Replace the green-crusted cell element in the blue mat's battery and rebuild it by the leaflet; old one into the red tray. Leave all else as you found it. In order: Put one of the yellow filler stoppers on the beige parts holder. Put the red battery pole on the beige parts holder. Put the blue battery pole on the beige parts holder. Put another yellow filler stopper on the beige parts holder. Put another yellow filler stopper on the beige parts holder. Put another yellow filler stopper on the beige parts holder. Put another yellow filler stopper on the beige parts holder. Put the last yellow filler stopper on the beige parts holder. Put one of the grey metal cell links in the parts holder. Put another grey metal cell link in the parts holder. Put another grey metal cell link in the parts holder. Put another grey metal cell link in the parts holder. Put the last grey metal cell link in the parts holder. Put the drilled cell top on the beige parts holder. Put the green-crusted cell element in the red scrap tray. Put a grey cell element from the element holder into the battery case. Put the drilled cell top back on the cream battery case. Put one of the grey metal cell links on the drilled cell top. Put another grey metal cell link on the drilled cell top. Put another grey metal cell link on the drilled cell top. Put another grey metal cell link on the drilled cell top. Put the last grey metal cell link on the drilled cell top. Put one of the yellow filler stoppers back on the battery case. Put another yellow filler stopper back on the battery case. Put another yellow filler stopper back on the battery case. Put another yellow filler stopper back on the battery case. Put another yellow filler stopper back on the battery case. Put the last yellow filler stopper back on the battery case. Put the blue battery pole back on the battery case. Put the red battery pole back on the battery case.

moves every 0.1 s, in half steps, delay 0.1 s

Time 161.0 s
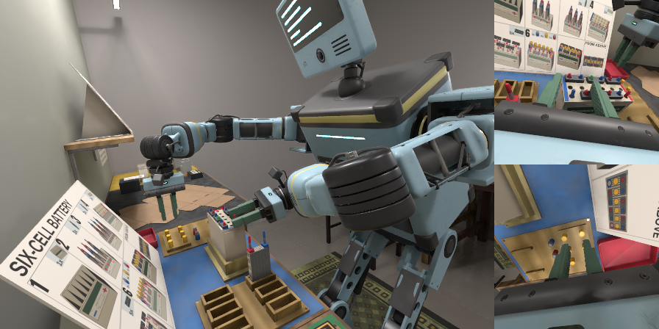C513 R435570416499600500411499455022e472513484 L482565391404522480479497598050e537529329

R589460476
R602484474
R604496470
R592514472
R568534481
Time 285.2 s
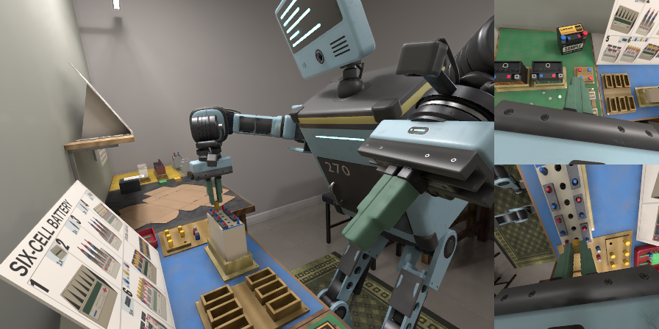C513 R471562414500600500411501454012e473506492 L521532300431571485478500598000e630513288

hold
R498504500
R498510500
R500514500
R500514500
R500510500
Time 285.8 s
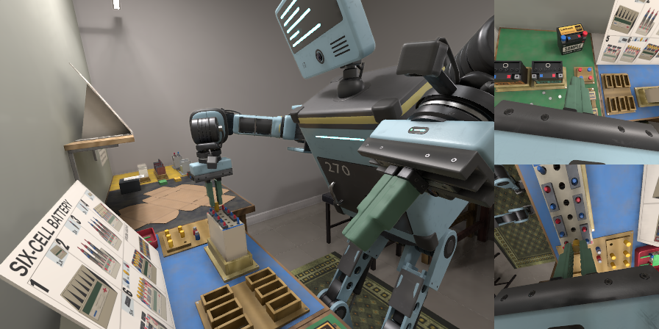C513 R471564414500600500411501454012e473507492 L521532300431571485478500598000e630513288

hold
hold
R500502500500500500510
R500502500500500500507
hold
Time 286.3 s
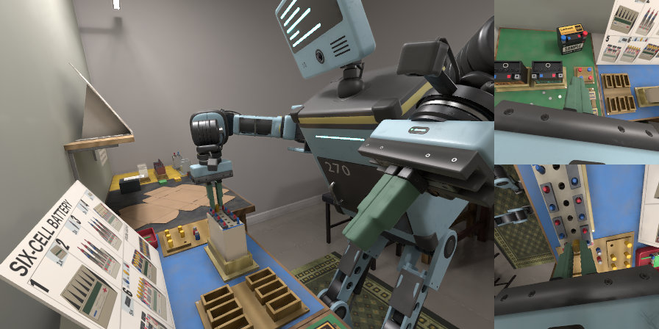C513 R471565414500600500411500454022e473508492 L521532300431571485478500598000e630513288

hold
R500496500
R500488500
R500484500
hold
